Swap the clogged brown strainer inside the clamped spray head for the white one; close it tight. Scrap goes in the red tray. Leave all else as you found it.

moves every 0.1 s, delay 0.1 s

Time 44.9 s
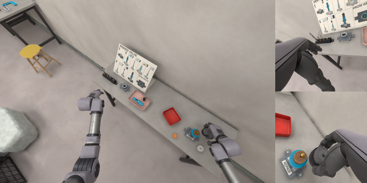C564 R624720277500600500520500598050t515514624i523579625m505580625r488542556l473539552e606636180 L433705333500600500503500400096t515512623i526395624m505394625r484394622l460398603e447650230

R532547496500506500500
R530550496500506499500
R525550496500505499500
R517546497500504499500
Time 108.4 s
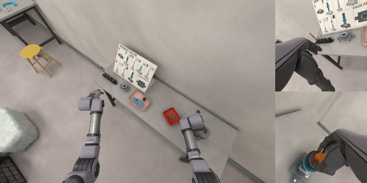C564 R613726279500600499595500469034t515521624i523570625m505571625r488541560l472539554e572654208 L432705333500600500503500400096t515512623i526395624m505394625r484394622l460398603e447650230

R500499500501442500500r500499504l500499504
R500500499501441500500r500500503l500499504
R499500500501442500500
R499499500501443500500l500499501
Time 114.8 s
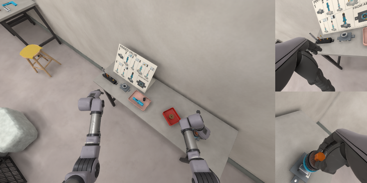C564 R613726279500600501585500448020t512528624i522563626m505564625r488543556l472540551e572653216 L433705333500600500503500400096t515512623i526395624m505394625r484394622l460398603e447650230

R501500499499501500500
Rt511534485i499482493
R500499499
Rt508525492i499487496m500489496
R500500499500500501500t501508498i500496499m500497499
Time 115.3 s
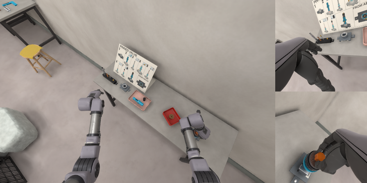C564 R613726279501600500585500447021t514527624i522563625m505564625r488543556l472540551e572653217 L433705333500600500503500400096t515512623i526395624m505394625r484394622l460398603e447650230

Rt498500500i500501500m500501500
R500500499500500500500t498499500
Ri500501500
Rt500500499i500501500m500501500
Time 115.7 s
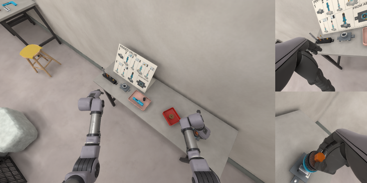C564 R613726279500600500585500448025t512525624i522564626m505566626r488543556l472540551e572653217 L432705333500600500503500400096t515512623i526395624m505394625r484394622l460398603e447650230

R500498499t500498500i500503500m500503500
R500492499t501495500i501508500m500507500r500499503l500499503
R500483500t502493500i501510500m500509500r500499505l501498505
R498472501500495500500t502492500i501511500m500511500r500499505l501498507
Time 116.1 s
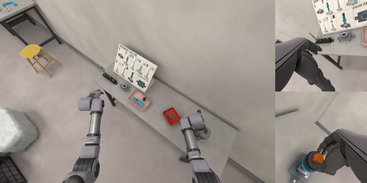C564 R613723279500600500585500447033t512522624i523570626m505571625r488542557l472539552e572653216 L433705333500600500503500400096t515512623i526395624m505394625r484394622l460398603e447650230

R495465502500489500500t502491500i501510500m500511500r500499506
R490464503500485500500t501490500i501510500m500511500r500499505l500500504
R485467504500483500500t501489500i501510500m500511500r500499504l500500502
R478471506500483500500t500489500i501511500m500511500r500499502
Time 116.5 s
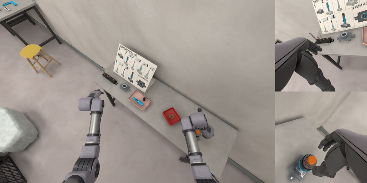C564 R609708280500600501593500464062t515509624i524585626m505586626r489541565l473538559e571654208 L433705333500600500503500400096t515512623i526395624m505394625r484394622l460398603e447650230

R473477507499484500500t500489500i501511500m500511500
R473484508499486500500t500492500i501508500
R476489507500489500500
R483494505500493500500
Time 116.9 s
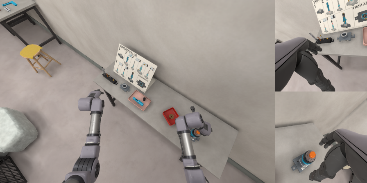C564 R599700283500600500599500483084t515497624i525596626m505597626r489540566l473538559e562655206 L432705333500600500503500400096t515512623i526395624m505394625r484394622l460398603e447650230

R488497503500495500500
R495499502
hold
R500500500
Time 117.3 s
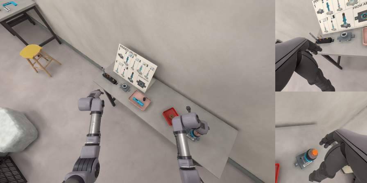C564 R596700284500600500599499488084t515497624i525596626m505597626r489540566l473538559e559655206 L432705333500600500503500400096t515512623i526395624m505394625r484394622l460398603e447650230

hold
hold
hold
hold
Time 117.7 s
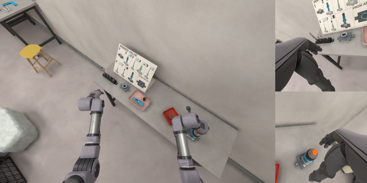C564 R596700284500600500599500488084t515497624i525596626m505597626r489540566l473538559e559655206 L433705333500600500503500400096t515512623i526395624m505394625r484394622l460398603e447650230

hold
hold
hold
hold
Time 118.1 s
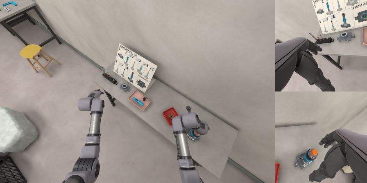C564 R596700284500600500599500488084t515497624i525596626m505597626r489540566l473538559e559655206 L433705333500600500503500400096t515512623i526395624m505394625r484394622l460398603e447650230

done
